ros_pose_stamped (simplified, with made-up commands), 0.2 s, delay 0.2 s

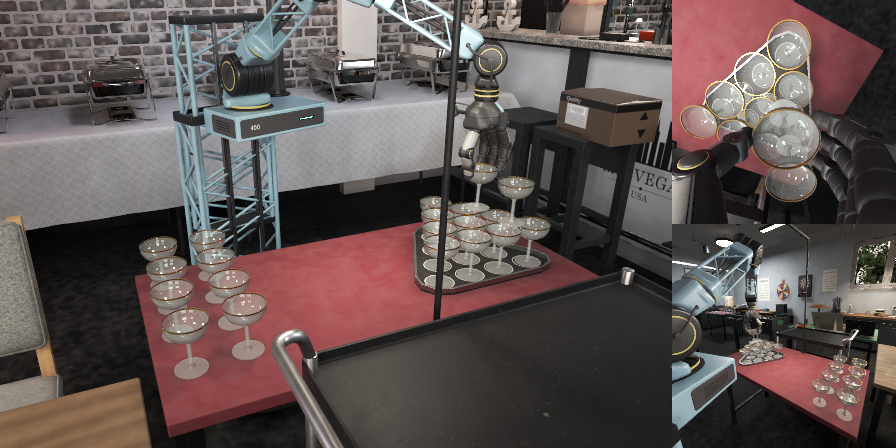R 815 221 251, 0 0 -100, -5 100 0, 80, tips 0 -49 176, 30 44 178, 0 54 179, -30 46 178. Base. Camera 1633 -997 689, -70 61 -39, 66 75 -1
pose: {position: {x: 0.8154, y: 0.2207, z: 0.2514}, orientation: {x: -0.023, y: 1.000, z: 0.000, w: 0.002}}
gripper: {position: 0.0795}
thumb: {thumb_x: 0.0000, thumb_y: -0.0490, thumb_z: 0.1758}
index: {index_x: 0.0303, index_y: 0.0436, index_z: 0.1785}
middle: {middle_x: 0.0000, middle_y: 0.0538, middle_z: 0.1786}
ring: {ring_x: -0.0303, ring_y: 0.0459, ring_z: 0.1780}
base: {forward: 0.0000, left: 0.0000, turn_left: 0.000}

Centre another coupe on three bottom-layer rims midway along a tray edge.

pose: {position: {x: 0.8190, y: 0.2190, z: 0.2383}, orientation: {x: -0.023, y: 1.000, z: 0.017, w: 0.003}}
gripper: {position: 0.0646}
thumb: {thumb_x: 0.0000, thumb_y: -0.0404, thumb_z: 0.1749}
index: {index_x: 0.0303, index_y: 0.0399, index_z: 0.1782}
middle: {middle_x: 0.0000, middle_y: 0.0487, middle_z: 0.1786}
ring: {ring_x: -0.0303, ring_y: 0.0437, ring_z: 0.1778}
